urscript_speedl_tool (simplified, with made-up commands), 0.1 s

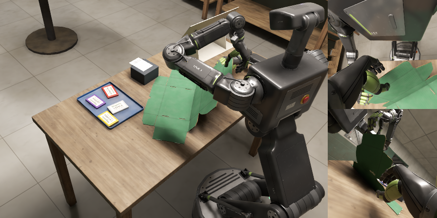R 373 1048 1403, -62 59 -52, -45 -81 -38, 30, tips 15 24 125, 21 69 126, 4 69 125, -12 70 121, -28 72 109. L 355 839 1178, -33 94 6, -92 -34 22, 41, tips 15 -19 125, 21 -75 125, 4 -74 125, -13 -75 122, -27 -77 109. Base. Camera 1921, 3 69 72, 100 -5 0

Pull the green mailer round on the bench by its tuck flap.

right: speedl(in_tool([0.002, -0.004, -0.005, 0.00, 0.00, 0.00]), a=5)
right: rq_move(176)
right: set_thumb([0.000, 0.000, 0.000])
right: set_index([0.000, 0.000, 0.000])
right: set_middle([0.000, 0.000, 0.000])
right: set_ring([0.000, 0.000, 0.000])
right: set_little([0.000, 0.000, 0.000])
left: speedl(in_tool([-0.018, -0.023, -0.009, -0.09, 0.02, -0.02]), a=5)
left: rq_move(147)
left: set_thumb([0.000, 0.000, 0.000])
left: set_index([0.000, 0.000, 0.000])
left: set_middle([0.000, 0.000, 0.000])
left: set_ring([0.000, 0.000, 0.000])
left: set_little([0.000, 0.000, 0.000])
set_base([0.000, 0.000, 0.00])
